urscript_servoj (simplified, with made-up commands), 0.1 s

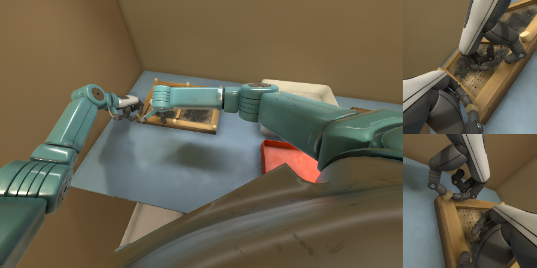R joints 65 15 -79 73 28 -63 63, 590 -53 27, 0 0 -100, 100 7 0, 21, tips 17 21 107, 17 72 108, 6 44 75. L joints 62 0 -38 38 51 -57 -35, 634 40 36, -1 0 -100, -63 78 1, 4, tips 19 -33 107, 18 -59 110, 6 -45 63. Torso joints 338. Base. Head -26 57. Camera 120 -30 560, 49 -24 -84, -44 -90 0
right: servoj([1.1337, 0.2606, -1.3814, 1.2749, 0.4912, -1.1055, 1.0955])
right: rq_move(198)
right: set_thumb([0.017, 0.021, 0.107])
right: set_index([0.017, 0.072, 0.108])
right: set_middle([0.006, 0.044, 0.075])
left: servoj([1.0756, -0.0017, -0.6578, 0.6697, 0.8821, -0.9881, -0.6138])
left: rq_move(245)
left: set_thumb([0.019, -0.033, 0.107])
left: set_index([0.018, -0.059, 0.110])
left: set_middle([0.006, -0.045, 0.063])
set_torso([0.338])
set_base([0.000, 0.000, 0.0000])
set_head([-0.4502, 1.0007])

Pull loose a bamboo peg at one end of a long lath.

right: servoj([1.1219, 0.2626, -1.3882, 1.2710, 0.4756, -1.0945, 1.1053])
right: rq_move(195)
right: set_thumb([0.018, 0.020, 0.109])
right: set_index([0.016, 0.072, 0.108])
right: set_middle([0.006, 0.044, 0.074])
left: servoj([1.0835, 0.0002, -0.6580, 0.6812, 0.8807, -1.0009, -0.6030])
left: rq_move(255)
left: set_thumb([0.020, -0.051, 0.095])
left: set_index([0.023, -0.039, 0.094])
